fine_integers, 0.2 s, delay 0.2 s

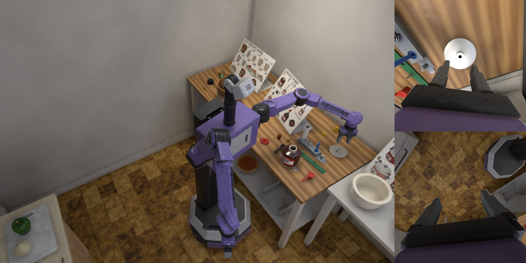R 470 -420 1095, 0 0 -100, -76 64 0, 94. L 439 666 910, 1 0 -100, 71 70 0, 50. Base. Camera 802 -800 2335, -54 42 -73, 64 76 -4
46997,-42023,109490,-13231,28455,-19,9400,43877,66644,91009,12050,28964,36,4978,0,0,0

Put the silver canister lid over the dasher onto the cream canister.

47024,-41977,109491,-13233,28458,-21,9400,43998,66611,87981,12047,28960,49,4977,1,0,-2
